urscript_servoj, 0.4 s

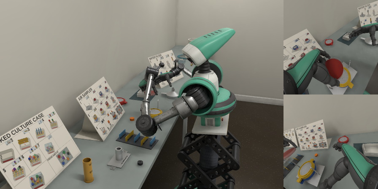R joints -16 42 43 126 101 -75 25, 377 -294 180, -1 82 -57, 100 1 0, 96, tips 15 -25 115, 21 119 116, 4 119 118, -13 120 113, -28 116 93. L joints 61 26 -41 130 60 -93 59, 376 -42 225, -18 -37 -91, -90 44 0, 59, tips 14 4 125, 16 -95 126, 6 -45 62, -10 -42 56, -22 -42 51. Torso joints 252. Base. Camera -118 1485 828, 32 -88 -36, -94 -34 -1
servoj([-0.2812, 0.7375, 0.7517, 2.1953, 1.7554, -1.3035, 0.4400]) # right
rq_move(0) # right
set_thumb([0.015, -0.025, 0.115]) # right
set_index([0.021, 0.119, 0.116]) # right
set_middle([0.004, 0.119, 0.118]) # right
set_ring([-0.013, 0.120, 0.113]) # right
set_little([-0.028, 0.116, 0.093]) # right
servoj([1.0581, 0.4565, -0.7235, 2.2608, 1.0388, -1.6217, 1.0327]) # left
rq_move(99) # left
set_thumb([0.014, 0.004, 0.125]) # left
set_index([0.016, -0.095, 0.126]) # left
set_middle([0.006, -0.045, 0.062]) # left
set_ring([-0.010, -0.042, 0.056]) # left
set_little([-0.022, -0.042, 0.051]) # left
set_torso([0.252])
set_base([0.000, 0.000, 0.0000])

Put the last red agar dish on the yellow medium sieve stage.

set_middle([0.004, 0.119, 0.117]) # right
servoj([0.9044, 0.4638, -0.9041, 2.2713, 0.8042, -1.4613, 1.0421]) # left
rq_move(138) # left
set_thumb([0.015, -0.005, 0.127]) # left
set_index([0.015, -0.087, 0.127]) # left
set_ring([-0.011, -0.043, 0.056]) # left
set_little([-0.021, -0.041, 0.052]) # left
set_base([0.000, 0.000, -0.0002])
